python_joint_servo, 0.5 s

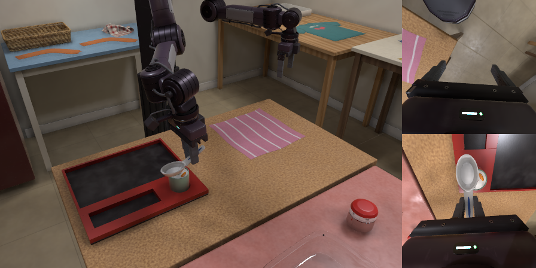R joints 15 4 60 80 -54 -97 -71, 390 -492 122, 4 10 -99, -92 40 0, 19. L joints -12 2 -5 107 13 -95 -7, 387 217 123, 0 0 -100, 0 100 0, 110. Torso joints 945. Base. Camera 794 -1074 642, -46 71 -54, 85 53 -1
right.servo_j([0.260, 0.062, 1.045, 1.398, -0.943, -1.699, -1.247])
right.gripper.move(0.019)
left.servo_j([-0.215, 0.039, -0.089, 1.870, 0.225, -1.654, -0.129])
left.gripper.move(0.110)
torso.move(0.945)
base.move(0.000, 0.000, 0.000)

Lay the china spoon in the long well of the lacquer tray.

right.servo_j([0.246, 0.275, 1.254, 1.212, -0.971, -1.661, -1.411])
right.gripper.move(0.000)
